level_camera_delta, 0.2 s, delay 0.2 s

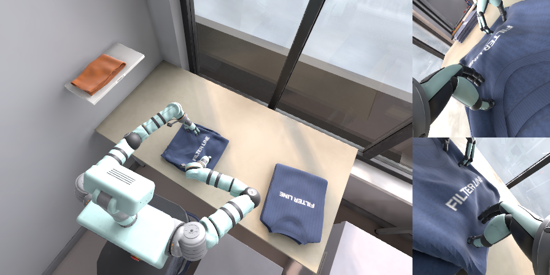R -46 1127 402, 2 100 2, 55 -3 83, 44, tips 13 11 105, 18 67 106, 4 67 105. L -125 1128 614, 4 100 -1, -90 4 44, 44, tips 13 -11 104, 18 -67 105, 3 -68 105. Base. Camera 1151, -3 89 46, 100 3 0

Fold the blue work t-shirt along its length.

R500503500500500500501t500500500i500500500m500500500 L500503500500500500500t500501500m500500501
